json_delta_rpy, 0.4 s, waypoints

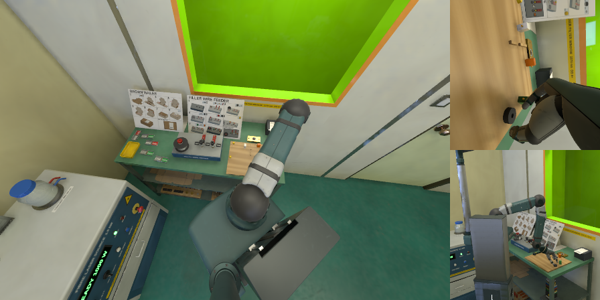R 228 -426 896, -28 -51 -82, 88 -48 0, 24, tips 15 20 124, 15 74 125, 6 43 74. Base. Head -35 56. Camera -2 132 1797, 46 -32 -83, -57 -82 0

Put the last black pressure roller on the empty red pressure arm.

{"arm": {"position": {"x": 0.5, "y": -1.3, "z": -20.7}, "rotation": {"roll": -0.1, "pitch": 0.0, "yaw": 0.0}, "thumb": {"thumb_x": 0.2, "thumb_y": 0.0, "thumb_z": 0.0}, "index": {"index_x": 0.0, "index_y": 0.1, "index_z": 0.0}, "middle": {"middle_x": 0.0, "middle_y": 0.0, "middle_z": 0.1}}}
